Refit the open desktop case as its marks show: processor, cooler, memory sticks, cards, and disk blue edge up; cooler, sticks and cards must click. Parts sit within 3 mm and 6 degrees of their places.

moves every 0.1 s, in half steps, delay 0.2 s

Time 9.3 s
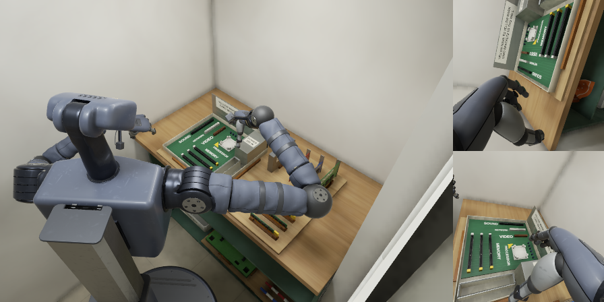C546 R506714482472596507479487597096t515488623i521606624m504606625r487607622l472604602e560698387 L411736507485588544405500469045t515495624i515412625m506456574r490460566l478461560e329724450

R474524496508494508500e472570494
R477518497506496507500e475556498
R481512498505498505500e479542499
R487508499503498503500e485530499
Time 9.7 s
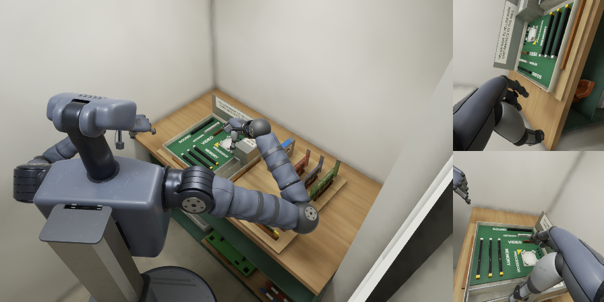C546 R500720481464593511475479595096t515488623i521606624m504606625r487607622l472604602e555713386 L411736507485588544405500469045t515495624i515412625m506456574r490460566l478461560e329724450

R494504499
R498502500500500502500
hold
hold
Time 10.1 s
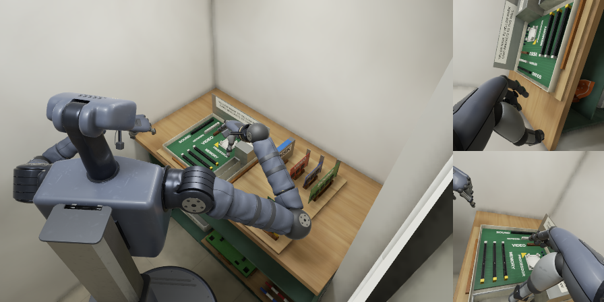C546 R498722481462592513475477594096t515488623i521606624m504606625r487607622l472604602e552717386 L411737507485588544405500469045t515495624i515412625m506456574r490460566l478461560e329724450

R472498496504496516500
R443498493505492532500
R421490487507492548500
R411480486509492559500
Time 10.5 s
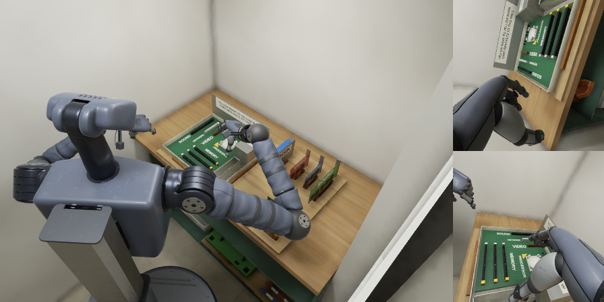C546 R494721480454588513475473593096t515488623i521606624m504606625r487607622l472604602e549722385 L411737507485588544405500469045t515495624i515412625m506456574r490460566l478461560e329724450

R408466484510494572500
R414452483510498580500
R430438483509504586500
R449430485506510589500
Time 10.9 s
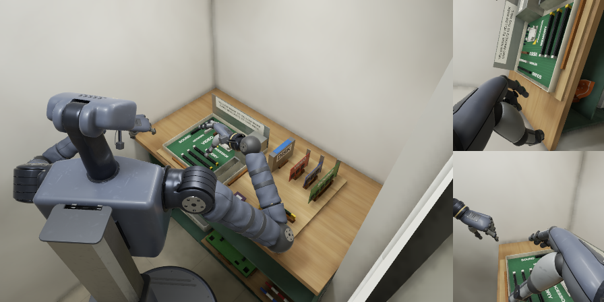C546 R474715478419557515487458590096t515488623i521606624m504606625r487607622l472604602e533740381 L411737507485588544405500469045t515495624i515412625m506456574r490460566l478461560e329724450

R475430489502514592500
R496434493500516590500
R518444498497520587500e385530463
R531456499494522581500e429510461
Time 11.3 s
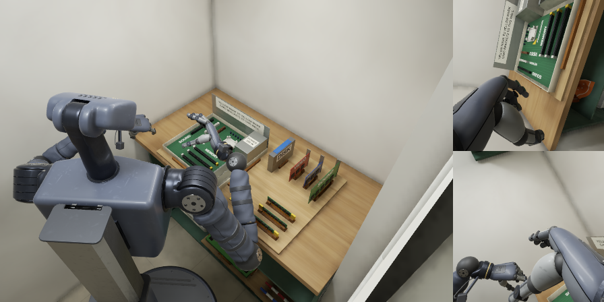C546 R464698475403495524524458587096t515488623i521606624m504606625r487607622l472604602e505754374 L411737507485588544405500469045t515495624i515412625m506456574r490460566l478461560e329724450

R539474501490520574500e455500463
R544488502488518566500
R538496504488516554500
R529500502491512541500
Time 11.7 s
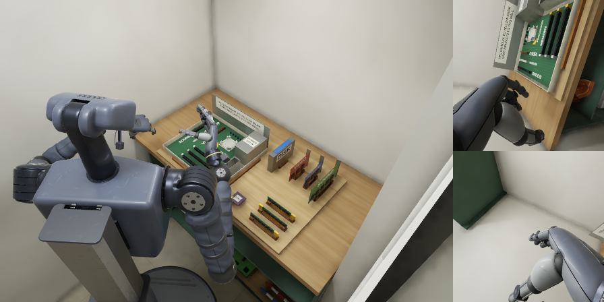C546 R472688476426446539554486583096t515488623i521606624m504606625r487607622l472604602e491755366 L411736507485588544405500469045t515495624i515412625m506456574r490460566l478461560e329724450

R516502500495506524500
R506502501
hold
hold
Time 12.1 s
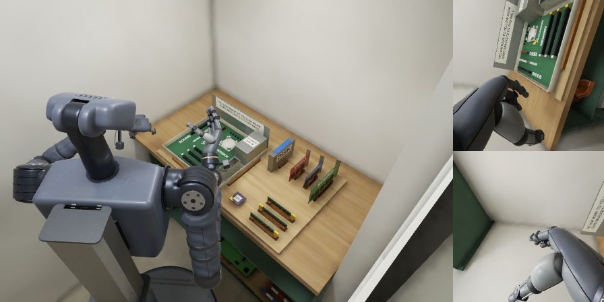C546 R478687476445432548562505579096t515488623i521606624m504606625r487607622l472604602e484755364 L411737507485588544405500469045t515495624i515412625m506456574r490460566l478461560e329724450

hold
B499500496
B498500488
B496500477
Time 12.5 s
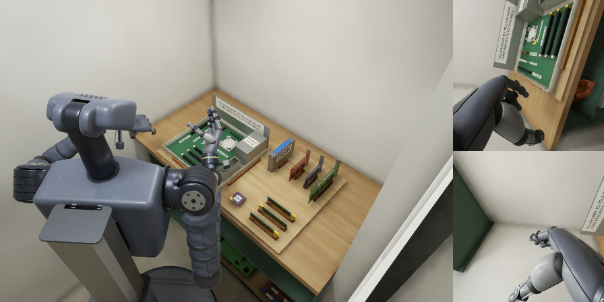C546 R478687476445432548562505579096t515488623i521606624m504606625r487607622l472604602e484755364 L411737507485588544405500469045t515495624i515412625m506456574r490460566l478461560e329724450

L504500499 B494500468
R503500497 B492500460
B491500452
B489501444
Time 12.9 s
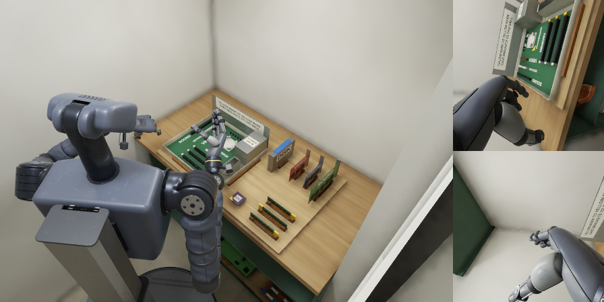C546 R485687470448432552567505574096t515488623i521606624m504606625r487607622l472604602e483755356 L421737505489588545403500476045t515495624i515412625m506456574r490460566l478461560e336724455

L502498499 B488501438
B487501433
B486501428
B485501424
